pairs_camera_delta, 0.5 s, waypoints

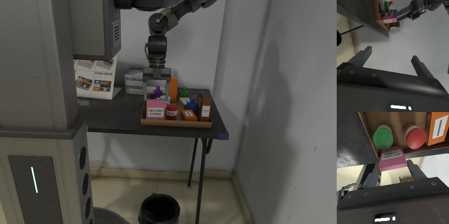R -50 -59 991, -3 99 16, 99 2 10, 76. L -285 16 826, 93 0 36, 25 -72 -64, 110. Base. Camera 1193, 6 -91 -41

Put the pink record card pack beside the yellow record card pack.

R: position x=+1 y=-38 z=-14 rotation rx=-3.7 ry=+11.3 rz=+4.9 grip=-3 | base forward=+0 left=+0 turn_left=+0.0
